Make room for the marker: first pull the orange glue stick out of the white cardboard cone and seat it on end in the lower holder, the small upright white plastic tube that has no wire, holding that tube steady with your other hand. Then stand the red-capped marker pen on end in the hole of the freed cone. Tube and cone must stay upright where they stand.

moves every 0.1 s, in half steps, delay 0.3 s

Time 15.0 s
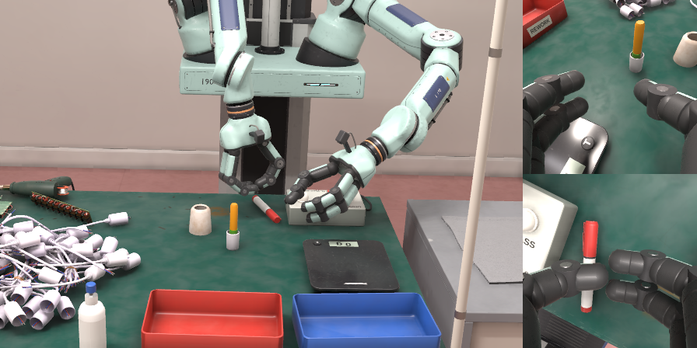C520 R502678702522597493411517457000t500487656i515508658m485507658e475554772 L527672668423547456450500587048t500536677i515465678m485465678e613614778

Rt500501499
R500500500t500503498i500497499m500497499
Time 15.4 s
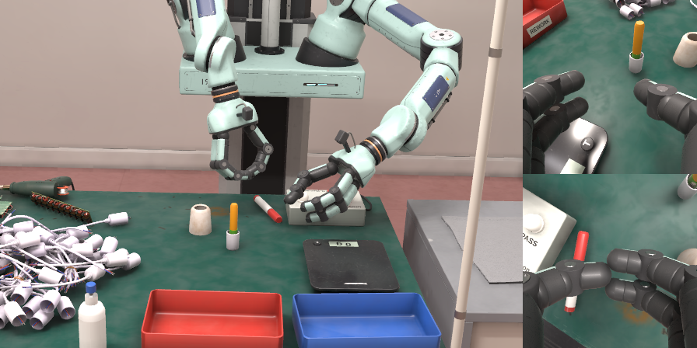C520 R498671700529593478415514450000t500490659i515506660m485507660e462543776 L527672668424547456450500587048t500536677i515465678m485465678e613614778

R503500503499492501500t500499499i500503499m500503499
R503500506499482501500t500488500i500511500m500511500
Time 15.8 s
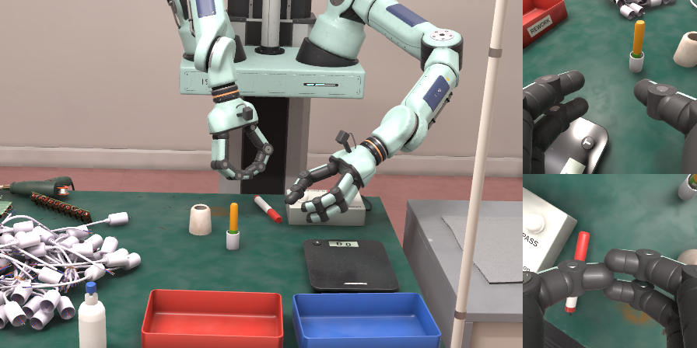C520 R498671700529593478415514449000t500492657i515504659m485504659e461543776 L527672668424547456450500587048t500536677i515465678m485465678e613614778

R504502513496446507500i500512501
R506500514496444507500
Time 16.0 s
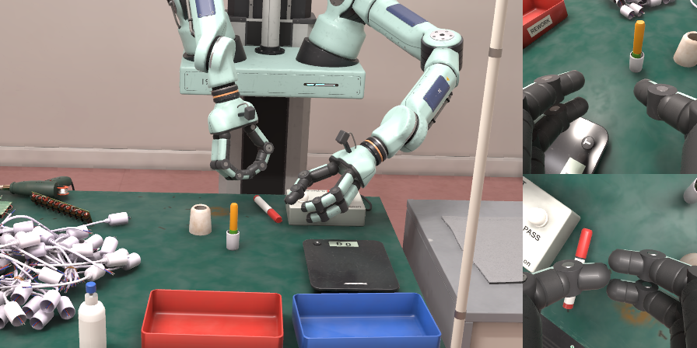C520 R498671701530593480420513442003t500485657i515511659m485511659e460543775 L527672668424547456450500587048t500536677i515465678m485465678e613614778

R506500514497444508500
R507500516497444508500
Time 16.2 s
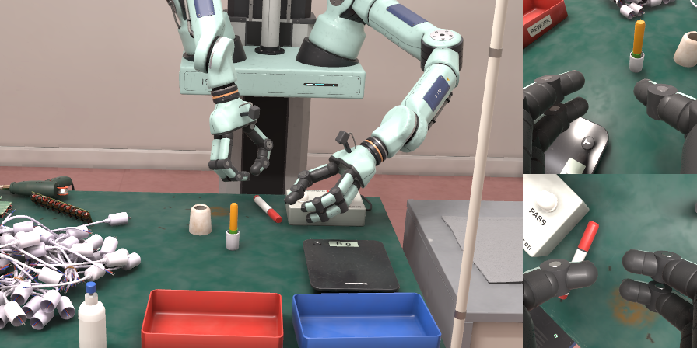C520 R499671702531594485432510427025t500475659i515522660m485522660e458544775 L527672668424547456450500587048t500536677i515465678m485465678e613614778

R507502516497444508500
R504502516494444508500
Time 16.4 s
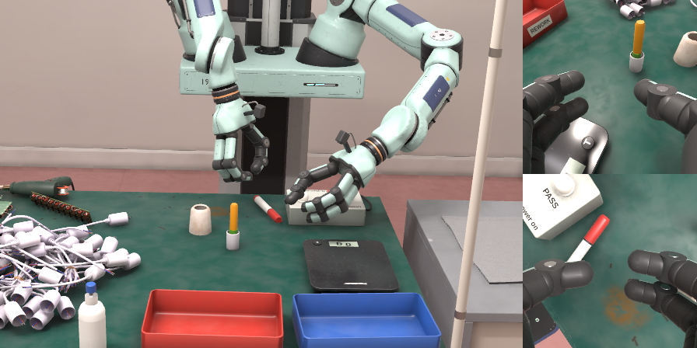C520 R499671704531595489449507414030t500473659i515525660m485526660e457545774 L527672668424547456450500587048t500536677i515465678m485465678e613614778

R506500514494444508500
R507500516496444510500
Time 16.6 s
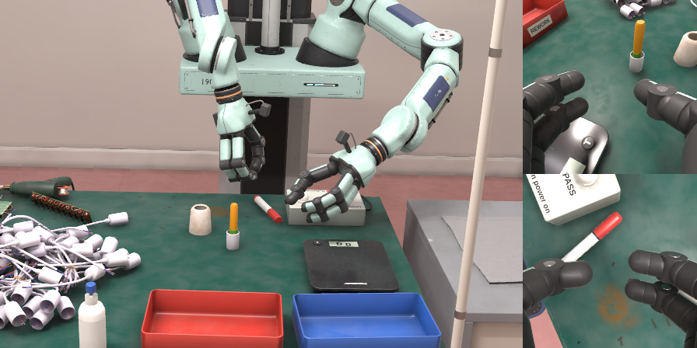C520 R500671706529595494468504405031t500473659i515526660m485526660e456547773 L527672668424547456450500587048t500536677i515465678m485465678e613614778

R507500516496444510500
R507500516494446508500
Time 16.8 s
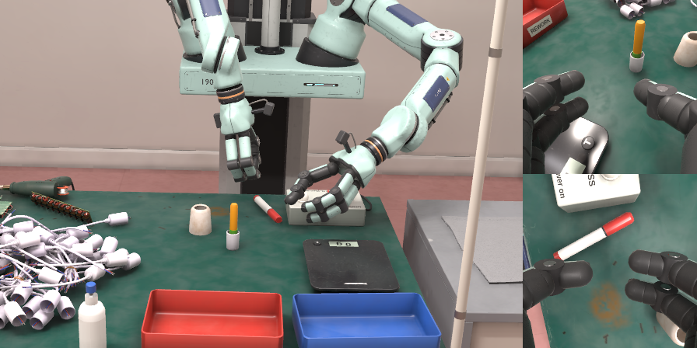C520 R500671707527596498488501401031t500473659i515526660m485526660e456548773 L527672668424547456450500587048t500536677i515465678m485465678e613614778

R507500516493446510500
R507502516493444510500
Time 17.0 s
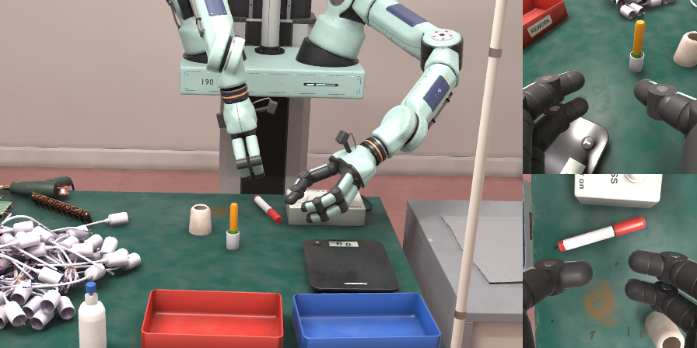C520 R501671709524597502510499400031t500473659i515526660m485526660e457548772 L527672668424547456450500587048t500536677i515465678m485465678e613614778

R507502516493444510500
R506500517494446508500
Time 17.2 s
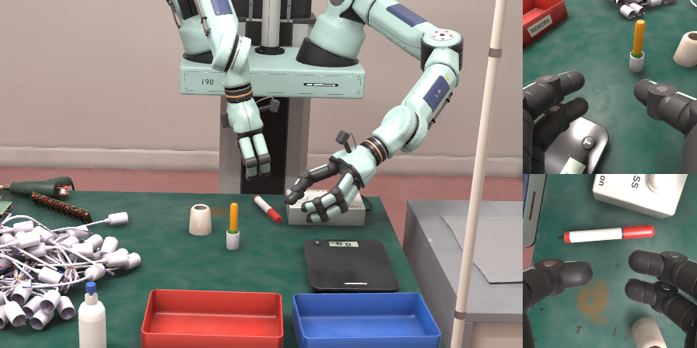C520 R501671710521598503525498403031t500473659i515526660m485526660e457549772 L527672668424547456450500587048t500536677i515465678m485465678e613614778

R506500517494446508500
R507500516491444508500
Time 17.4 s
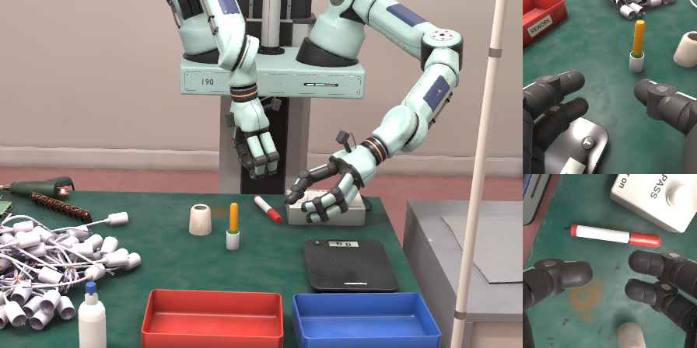C520 R502672713516599505549496413031t500473659i515526660m485526660e459549772 L527672668424547456450500587048t500536677i515465678m485465678e613614778

R507500516491444508500
R506500517493444507500
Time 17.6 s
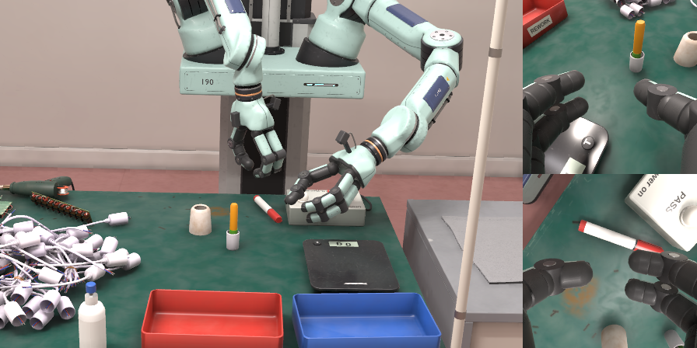C520 R502672714513599505562496422031t500473659i515526660m485526660e460548772 L527672668424547456450500587048t500536677i515465678m485465678e613614778

R506500517493446507500
R506502517491446506500
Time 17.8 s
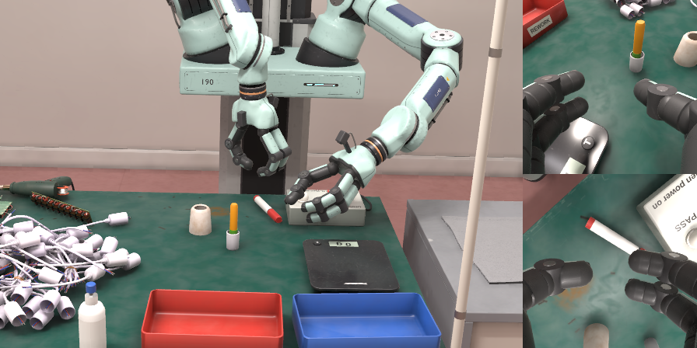C520 R503672716508600504581496441031t500473659i515526660m485526660e461548773 L527672668424547456450500587048t500536677i515465678m485465678e613614778

R507502518493444504500
R506506517493444504500
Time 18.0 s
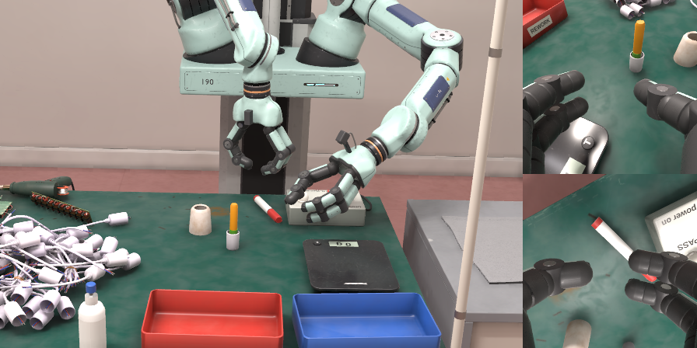C520 R504672718505600502591497459031t500473659i515526660m485526660e462547773 L527672668424547456450500587048t500536677i515465678m485465678e613614778

R504522516493444504500
R504538513493446501500
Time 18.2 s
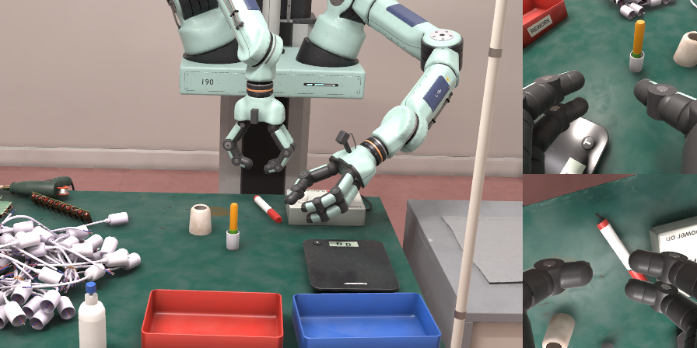C520 R504672720503600500598497479031t500473659i515526660m485526660e462545774 L527672668423547456450500587048t500536677i515465678m485465678e613614778

R503558509494452500500
R501568507494460500500
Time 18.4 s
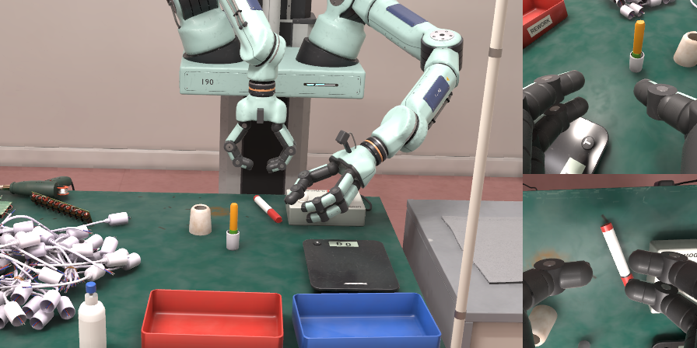C520 R505673721501600497600499500031t500473659i515526660m485526660e462545775 L527672668424547456450500587048t500536677i515465678m485465678e613614778

R499560504497474500500
R500542503499486499500
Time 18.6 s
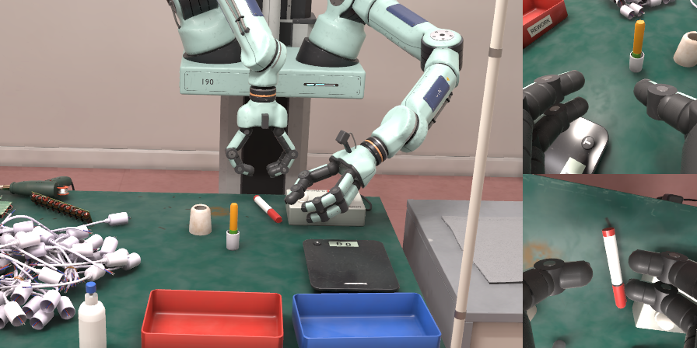C520 R505678722502600495598499520031t500473659i515526660m485526660e462546774 L527672668424547456450500587048t500536677i515465678m485465678e613614778

R500522500499494499500
hold
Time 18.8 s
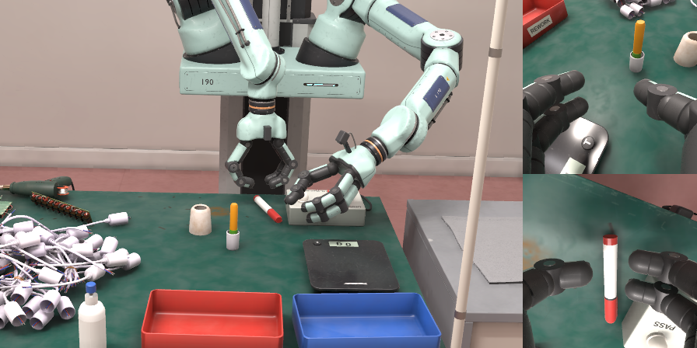C520 R505686723502600494594500533031t500473659i515526660m485526660e462550772 L527672668424547456450500587048t500536677i515465678m485465678e613614778

hold
R500500500500500500500
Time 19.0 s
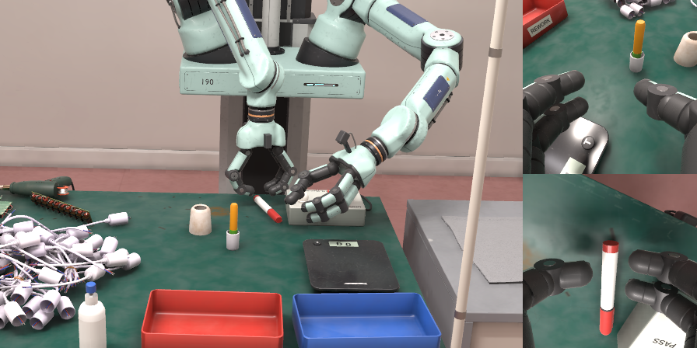C520 R505689723503600494593500537031t500473659i515526660m485526660e462553770 L527672668424547456450500587048t500536677i515465678m485465678e613614778

hold
Rt500503500i500498500m500498500
R497510500t500506500i500495500m500495500
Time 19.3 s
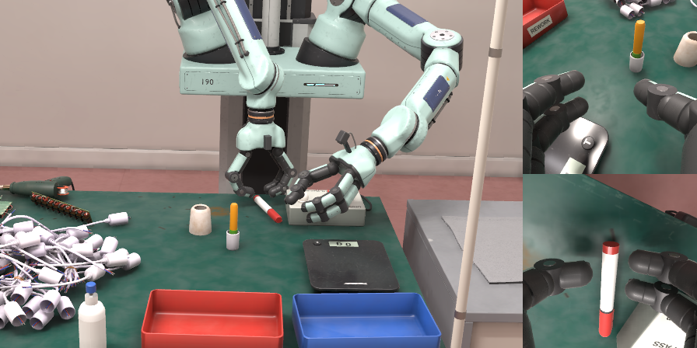C520 R505690723503600494593500538031t500473659i515526660m485526660e463554770 L527672668424547456450500587048t500536677i515465678m485465678e613614778

R497520500i500495500m500495500
R499524499t500504500i500495500m500495500
R499522499i500495500m500495500
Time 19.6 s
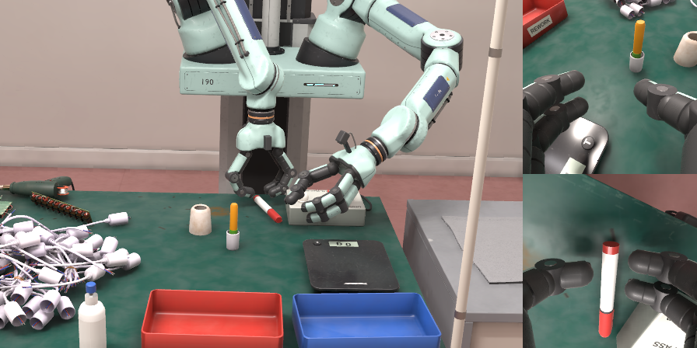C520 R505690723503600494593500538028t500474659i515525660m485525660e463554770 L527672668424547456450500587048t500536677i515465678m485465678e613614778

R500512500t500502500i500495500m500495500
R500504500t500503500i500495500m500495500
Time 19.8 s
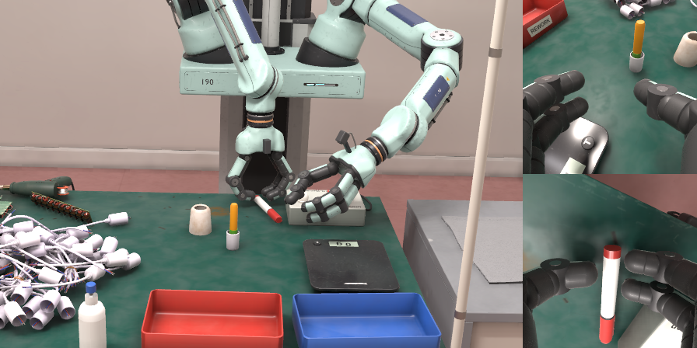C520 R505693723503600494593500538021t500478659i515521660m485521660e463555769 L527672668424547456450500587048t500536677i515465678m485465678e613614778

Rt500504500i500495500m500495500
Rt500499500i500495500m500499500
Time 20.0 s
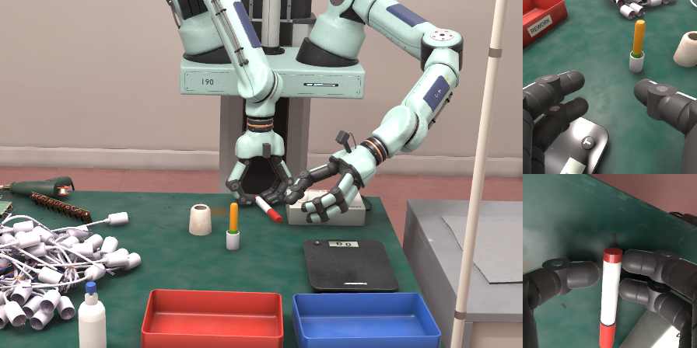C520 R505694723503600494593500538018t500479659i515519660m485519660e463557768 L527672668424547456450500587048t500536677i515465678m485465678e613614778

Rt500501498i500499499m500498499
Rt500504497i500498498m500497498
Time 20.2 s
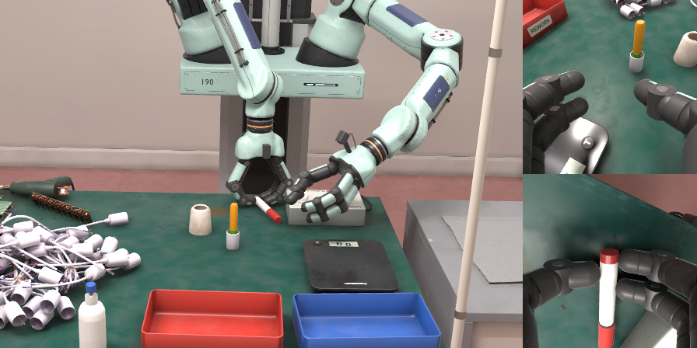C520 R505695723503600494593500538013t500480659i515516660m485516661e463557768 L527672668424547456450500587048t500536677i515465678m485465678e613614778

Rt500507496i500497497m500496497
hold
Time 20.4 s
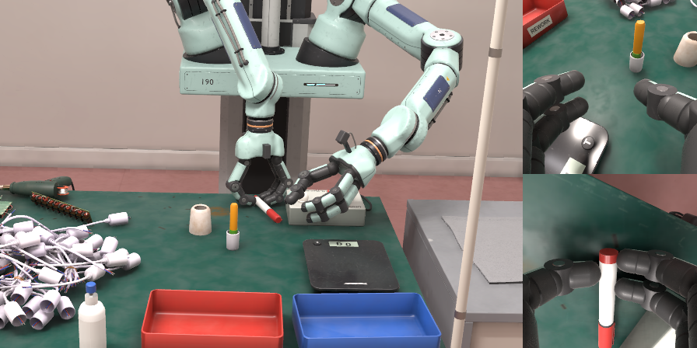C520 R505695723503600494593500538012t500480660i515515661m485516661e463557768 L527672668424547456450500587048t500536677i515465678m485465678e613614778

R500498500t500506497i500496498m500495498
R500482500
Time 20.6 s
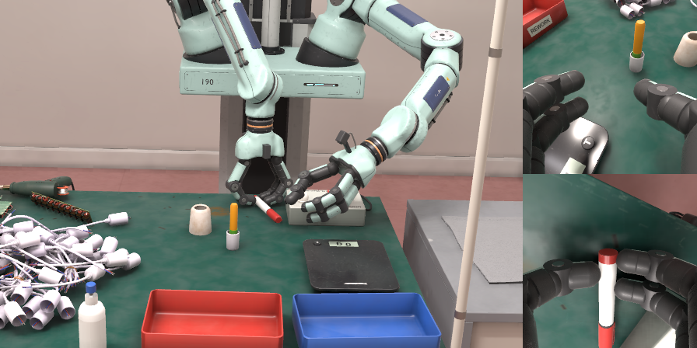C520 R505695723503600494593500538012t500480659i515515660m485515660e463557768 L527672668424547456450500587048t500536677i515465678m485465678e613614778

R499464499501504501500
R493446490506520503500
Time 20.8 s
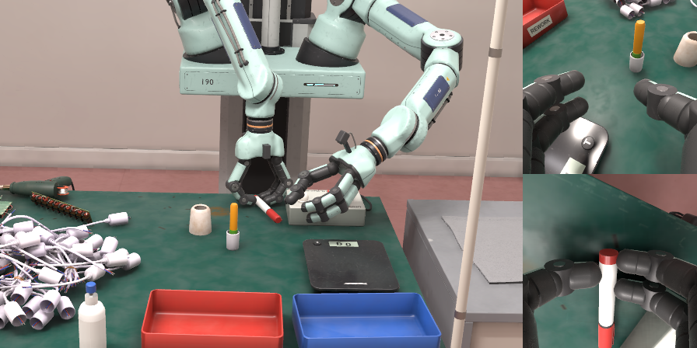C520 R505695723503600494593500538011t500481658i515515659m485515660e463557768 L527672668424547456450500587048t500536677i515465678m485465678e613614778

R486438480511538503500
R480442472516548502500
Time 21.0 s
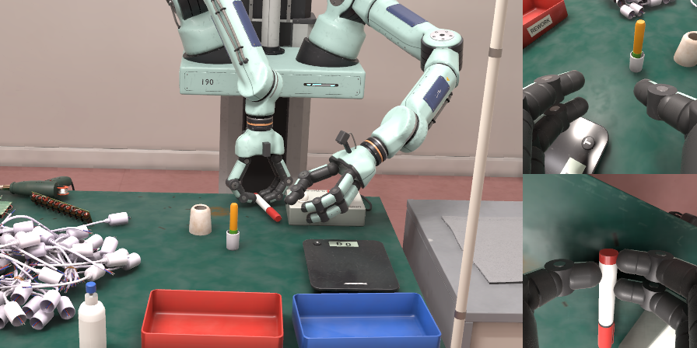C520 R505693723503600494593500537011t500481658i515515659m485515660e463556769 L527672668424547456450500587048t500536677i515465678m485465678e613614778

R478452469518554502500
R478458469518556502500
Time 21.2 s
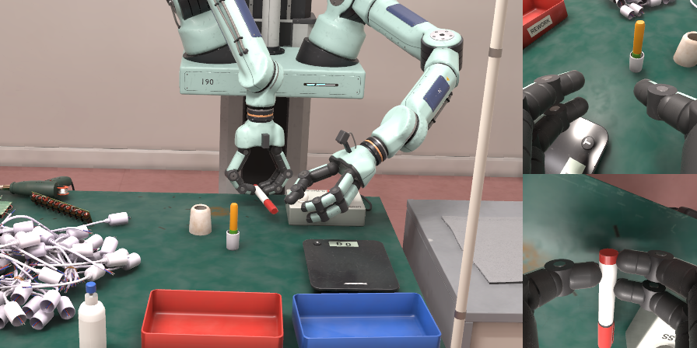C520 R504686721501600496596500528011t500481658i515515659m485515660e462554770 L527672668424547456450500587048t500536677i515465678m485465678e613614778

R478458469518556499500
R475456469518556496500
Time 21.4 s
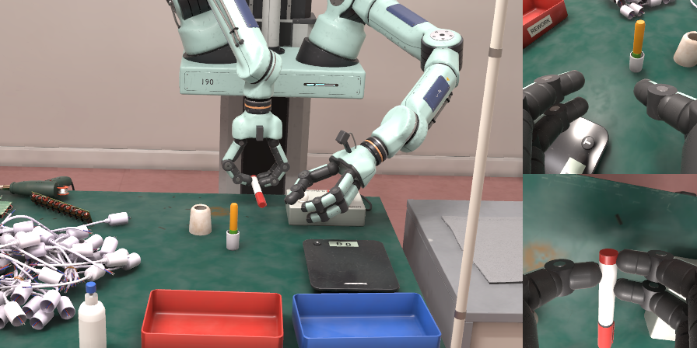C520 R501680718501600502600499509011t500481658i515515659m485515660e461552770 L527672668424547456450500587048t500536677i515465678m485465678e613614778

R475456469518556496500
R475458469518556493500
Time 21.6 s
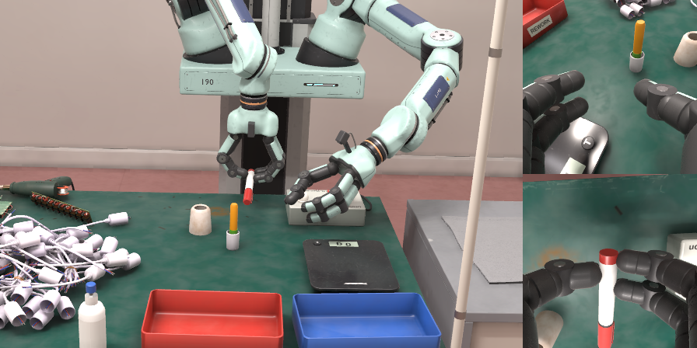C520 R499676715501600509599500488011t500481658i515515659m485515660e460553770 L527672668424547456450500587048t500536677i515465678m485465678e613614778

R476460470518556490500
R473464470517556486500
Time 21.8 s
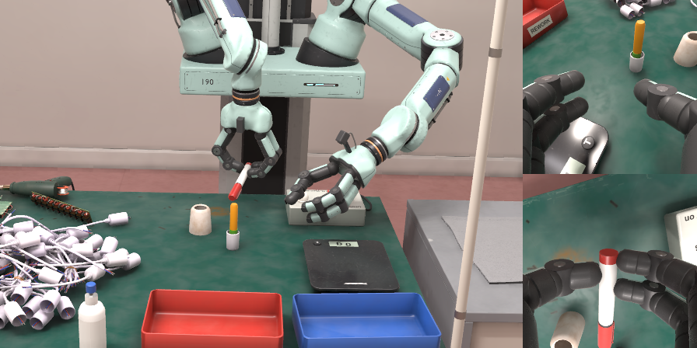C520 R496671712506599515594500467011t500481658i515515659m485515660e459555769 L527672668424547456450500587048t500536677i515465678m485465678e613614778

R473466470519554482500
R473468470519552479500
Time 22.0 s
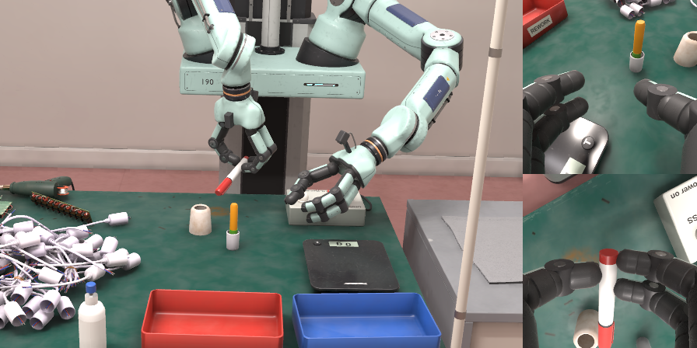C520 R494666709512597520585500448011t500481658i515515659m485515660e457557768 L527672668424547456450500587048t500536677i515465678m485465678e613614778

R472472471519550476500
R472474471516550473500
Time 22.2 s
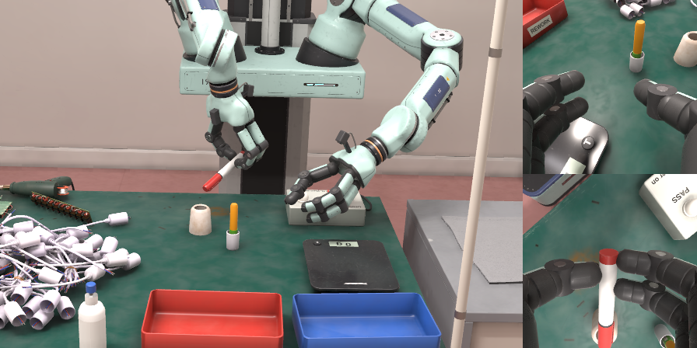C520 R492662705521595522573500431011t500481658i515515659m485515660e453559767 L527672668424547456450500587048t500536677i515465678m485465678e613614778

R473478473514548469500
R472482474513546465500
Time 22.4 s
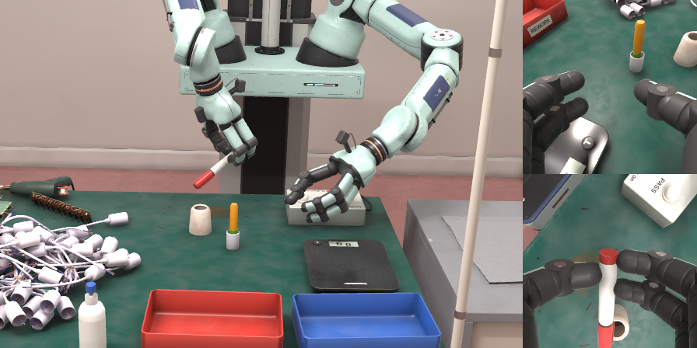C520 R489659702533591524558500419011t500481658i515515659m485515660e448562766 L527672668424547456450500587048t500536677i515465678m485465678e613614778

R472486474510546462500
R473488476507544459500
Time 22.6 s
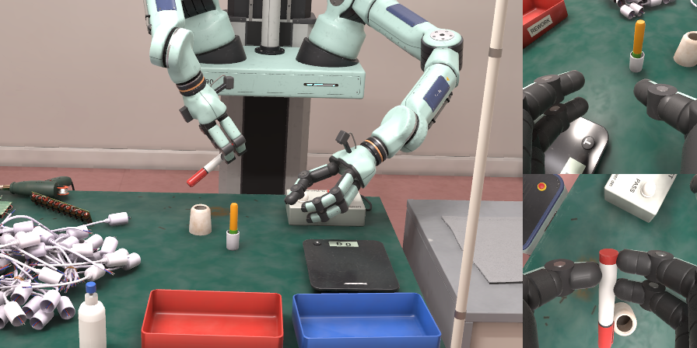C520 R487656699546586522542500409011t500481658i515515659m485515660e442564766 L527672668424547456450500587048t500536677i515465678m485465678e613614778

R475490477505542456500
R476496479500540455500
